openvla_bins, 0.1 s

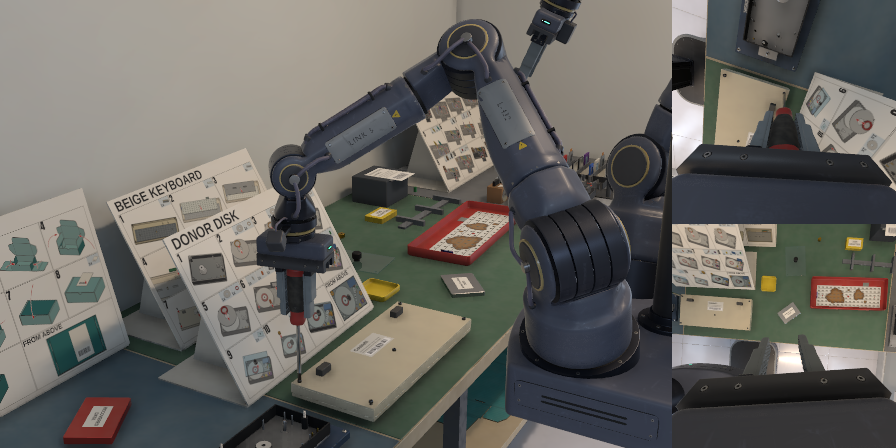R 351 -282 1618, -34 82 47, 39 -33 86, 38. L -61 131 1376, 2 94 34, -94 -10 33, 29. Base. Camera 754, -2 -94 -34

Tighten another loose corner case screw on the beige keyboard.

128 128 128 128 128 128 89 128 129 127 131 172 143 0 128 128 128
